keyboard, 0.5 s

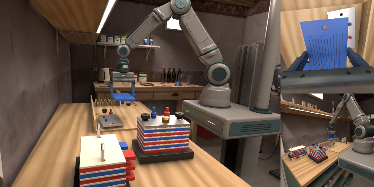R -88 172 920, 0 100 0, -96 0 -29, 99. Base. Camera 1180, 1 17 99, 100 -4 0

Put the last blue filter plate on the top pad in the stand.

> a1 r28 s135 x13
